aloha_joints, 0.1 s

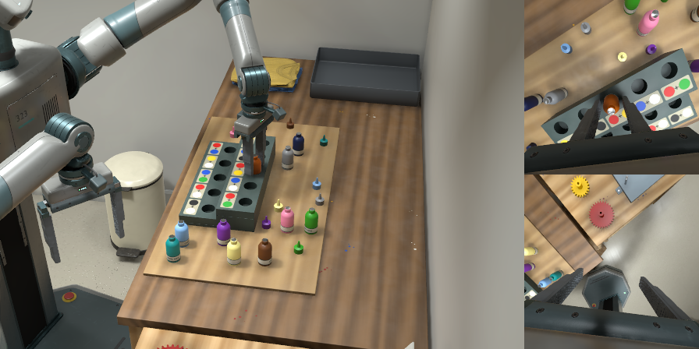R joints 104 56 -79 129 -70 102 -71, 440 -265 248, 0 0 -100, -54 -84 0, 128. L joints -51 135 33 113 106 -56 43, 546 335 94, 0 0 -100, -12 -99 0, 48. Torso joints 643. Base. Camera 1209 -1159 1211, -32 75 -57, 92 40 0
[-0.894, 2.354, 0.573, 1.980, 1.857, -0.981, 0.749, 0.38, 1.807, 0.973, -1.376, 2.255, -1.218, 1.781, -1.243, 1.00, 0.643, 0.000, 0.000, 0.000]

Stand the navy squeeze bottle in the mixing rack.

[-0.860, 2.348, 0.581, 1.981, 1.886, -1.013, 0.733, 0.38, 1.808, 0.973, -1.376, 2.256, -1.218, 1.782, -1.242, 1.00, 0.643, 0.000, 0.000, 0.000]
